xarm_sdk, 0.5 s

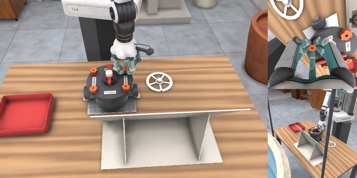R 365 210 125, 0 0 -100, 40 -92 0, 21, tips 0 -19 146, 17 -6 146, 10 15 145, -11 16 146, -18 -5 146. Camera 969 345 724, -64 -11 -76, -17 99 1
arm.set_servo_cartesian([364.6, 210.1, 125.2, -179.8, -0.2, 23.6])
arm.set_gripper_position(115)
arm.move_thumb(0.0, -18.9, 145.9)
arm.move_index(17.0, -6.3, 146.1)
arm.move_middle(10.1, 15.1, 145.5)
arm.move_ring(-10.5, 15.9, 146.0)
arm.move_little(-17.8, -5.3, 146.0)

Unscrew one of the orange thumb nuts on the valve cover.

arm.set_servo_cartesian([364.5, 209.2, 126.3, -180.0, 0.0, 83.6])
arm.set_gripper_position(36)
arm.move_thumb(0.0, 1.1, 133.9)
arm.move_index(-9.9, 3.7, 127.2)
arm.move_middle(-3.8, -7.8, 127.5)
arm.move_ring(3.5, -8.9, 127.0)
arm.move_little(10.1, 2.7, 127.0)
